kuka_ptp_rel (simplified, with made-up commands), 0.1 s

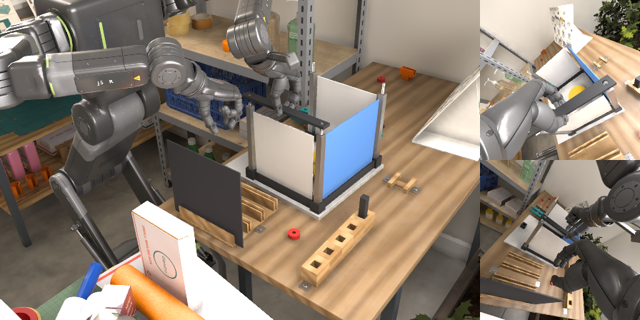R joints 104 42 -99 97 122 -51 -35, 470 -77 1087, 3 9 -100, 16 98 10, 23, tips 15 28 125, 24 66 126, 7 66 126, -10 40 66, -22 39 59. L joints 113 6 -117 74 99 -105 145, 509 99 1065, -2 -1 -100, -6 -100 1, 18, tips 14 -29 124, 23 -62 125, 6 -62 125, -10 -43 56, -22 -42 51. Torso joints 339. Base. Camera 1130 -757 1629, -56 62 -56, 76 65 -5

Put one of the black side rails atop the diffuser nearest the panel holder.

L: PTP_REL {A1 -0.23, A2 0.04, A3 -0.08, A4 0.14, A5 -0.14, A6 0.19, A7 0.19}
L: GRIP(3.5)
